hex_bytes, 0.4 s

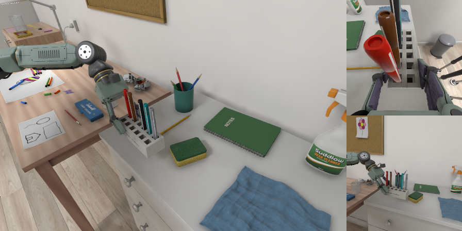R -151 380 470, 46 70 -54, -76 0 -65, 59. Camera 461, -3 61 80, 100 5 0

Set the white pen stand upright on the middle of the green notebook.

A414B48609457F96C595C
